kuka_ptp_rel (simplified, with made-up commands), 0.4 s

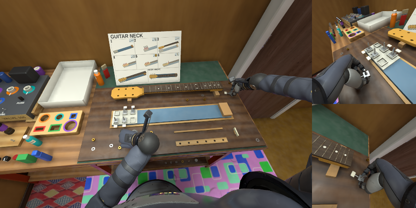R joints 78 66 -115 71 61 -25 55, 573 -550 879, 0 0 -100, 93 -37 0, 7, tips 15 30 124, 16 60 125, 7 43 72, -10 40 64, -21 39 58. L joints 1 1 -49 110 -45 -108 115, 401 61 877, 39 -12 -92, -28 -96 0, 6, tips 16 -32 124, 15 -62 125, 7 -44 72, -10 -40 64, -21 -39 58. Torso joints 789. Base. Head -9 54. Camera 122 -12 1492, 58 -9 -81, -16 -99 0

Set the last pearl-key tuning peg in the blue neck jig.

R: PTP_REL {A1 0.27, A2 0.19, A3 0.07, A4 0.31, A5 0.07, A6 -0.31, A7 -0.17}
R: GRIP(0.0)
R: SET_index({index_x 0.1, index_y -1.4, index_z 0.2})
R: SET_middle({middle_x 0.1, middle_y 0.3, middle_z -3.9})
R: SET_ring({ring_x 0.1, ring_y -0.1, ring_z -3.8})
R: SET_little({little_x 0.7, little_y 0.0, little_z -3.2})
L: PTP_REL {A1 0.09, A2 -0.10, A3 -0.03, A4 0.24, A5 -0.09, A6 -0.29, A7 -0.26}
L: GRIP(0.0)
L: SET_thumb({thumb_x -0.4, thumb_y 6.2, thumb_z 3.0})
L: SET_index({index_x -0.5, index_y -6.4, index_z 2.6})
L: SET_middle({middle_x 0.1, middle_y -0.2, middle_z -2.5})
L: SET_ring({ring_x 0.0, ring_y 0.0, ring_z -2.7})
L: SET_little({little_x -0.4, little_y 0.1, little_z -2.7})
